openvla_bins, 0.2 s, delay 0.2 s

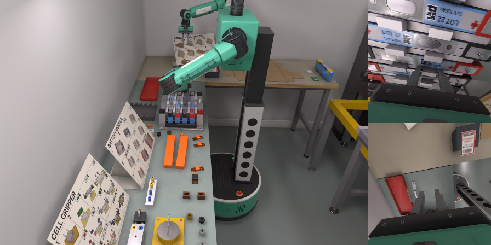R 11 -639 2262, 0 84 55, 100 2 -3, 26. L 30 -170 1964, 30 80 52, 2 -55 83, 43. Base. Camera 1056, 1 -84 -55

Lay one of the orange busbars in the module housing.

128 128 128 128 128 128 60 127 112 116 127 126 128 101 128 128 128
